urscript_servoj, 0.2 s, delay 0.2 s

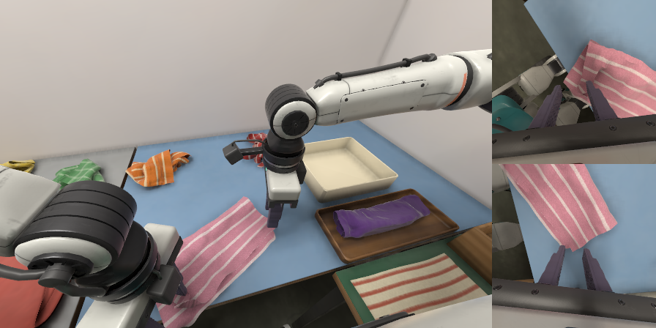R joints 112 40 -106 122 103 -80 4, 362 -142 67, 0 0 -100, 96 -26 0, 36. L joints 132 20 -124 137 -65 51 161, 243 89 40, -7 0 -100, 91 -41 -6, 50. Torso joints 222. Base. Head -15 42. Camera 151 -22 438, 72 -19 -67, -26 -97 0
servoj([1.9509, 0.7057, -1.8551, 2.1329, 1.8004, -1.3946, 0.0620]) # right
rq_move(183) # right
servoj([2.3048, 0.3404, -2.1596, 2.3939, -1.1424, 0.8974, 2.8164]) # left
rq_move(155) # left
set_torso([0.222])
set_base([0.000, 0.000, 0.0000])
set_head([-0.2632, 0.7322])

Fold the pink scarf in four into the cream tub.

servoj([1.9571, 0.7057, -1.8541, 2.1353, 1.8063, -1.3957, 0.1462]) # right
servoj([2.3205, 0.3624, -2.1277, 2.3911, -1.1036, 0.9337, 2.7694]) # left
set_base([0.000, 0.000, -0.0003])
set_head([-0.2643, 0.7322])
